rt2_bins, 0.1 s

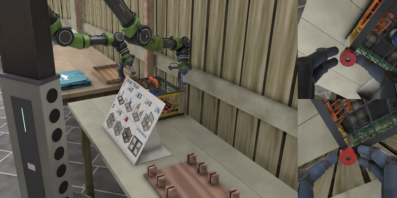R 573 -413 952, 2 2 -100, 83 56 3, 36, tips 0 -27 145, 12 26 146, -12 26 146. L 555 -53 953, 0 4 -100, -9 -100 -4, 32, tips 0 25 145, 12 -24 146, -12 -24 147. Base. Camera -1006 -1081 1582, 81 45 -38, 49 -87 0

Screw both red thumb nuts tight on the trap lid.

0 128 128 128 128 128 128 181 128 128 128 128 128 128 128 128 128 127 128 128 128 128 169 190 128 129 128 128 127 128 128 128 128 128 128 128
